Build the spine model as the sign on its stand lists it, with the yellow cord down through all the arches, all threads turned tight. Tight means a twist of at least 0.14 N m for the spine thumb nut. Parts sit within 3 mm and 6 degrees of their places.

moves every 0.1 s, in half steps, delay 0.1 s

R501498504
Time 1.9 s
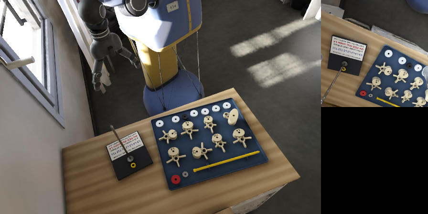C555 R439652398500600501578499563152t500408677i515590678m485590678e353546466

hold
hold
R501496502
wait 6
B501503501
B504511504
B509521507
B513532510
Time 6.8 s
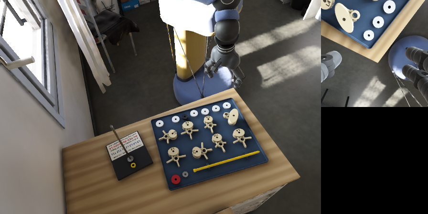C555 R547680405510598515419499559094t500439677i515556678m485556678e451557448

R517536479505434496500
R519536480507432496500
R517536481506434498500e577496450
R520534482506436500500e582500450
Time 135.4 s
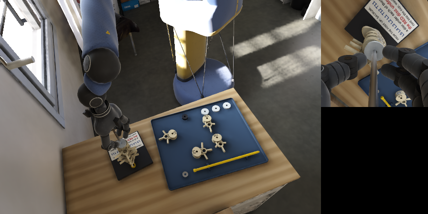C555 R438681344501600500538500592024t500476676i515522678m485522678e438563454

R451482524t500486500i500514500m500515500
R431476536
R441476548499498498500i500504500m500504500
R473482559499496498500
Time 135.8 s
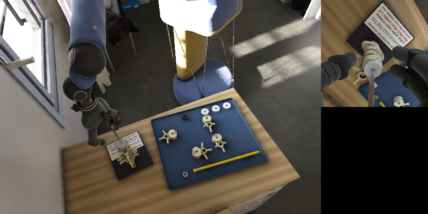C555 R426678351502600499538500593052t500462676i515536678m485537678e435560462

R509488576499492496500
R541494595498486492500
R567502598497482490500
R584514585497480488500
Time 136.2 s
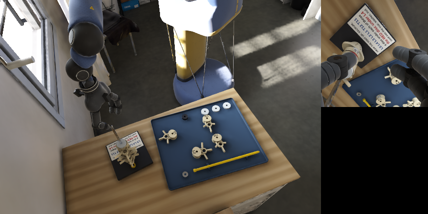C555 R434677369507600497529501596052t500462676i515536678m485537678e426556481

R599530549499480488500
R606546508499482488500
R610554476501482487500
R608556462501482487500
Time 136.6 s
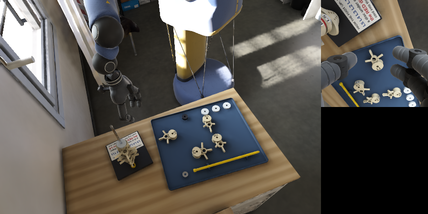C555 R456686373516599497515500599052t500462676i515536678m485537678e422562480

R606556456499482490500
R604554455499484490500e506568415
R604554455499484488500
R604554457499484488500
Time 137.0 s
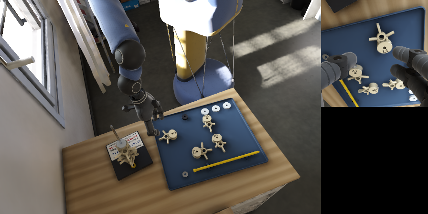C555 R479699363523597500502499600052t500462676i515536678m485537678e424575463

R602554457499484490500
R602554455499484490500
R596552459499486490500
R585544464497488490500
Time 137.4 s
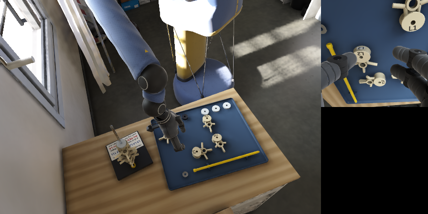C555 R502712353530595504489499599052t500462676i515536678m485537678e429590445

R567532471498490492500
R545520483498492494500
R525510491
R510500497
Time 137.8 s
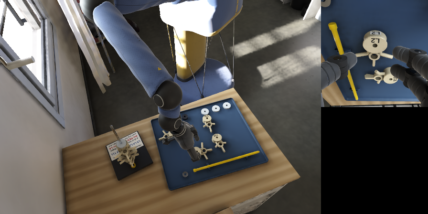C555 R513718348534594506483500599052t500462676i515536678m485537678e433599437

hold
R499496502500500500500
hold
R501498502
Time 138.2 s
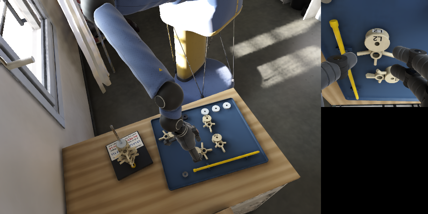C555 R513718348534594506483500599052t500462676i515536678m485537678e433599436

R501504502
R499514504
R499528504500498500500
R501542502
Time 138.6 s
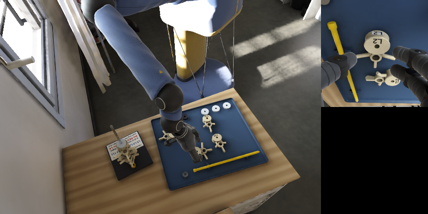C555 R513722348534594506483500598052t500462676i515536678m485537678e433601435

R501542502
R501530504
R501514502
hold
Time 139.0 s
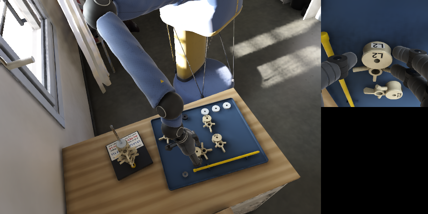C555 R513730348534594507482499598052t500462676i515536678m485537678e434605434

hold
Rt500504500i500496500m500496500
Ri500495500m500495500
Rt500504500
Rt500504500i500495500m500495500
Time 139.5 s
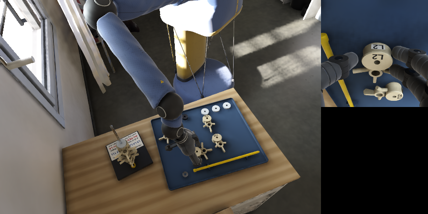C555 R513730348534594506482500598045t500465676i515533678m485533678e434605434

Rt500504500i500495500m500495500
Rt500504500i500495500
Rt500501500i500495500m500495500
Rt500502499i500498499m500498499
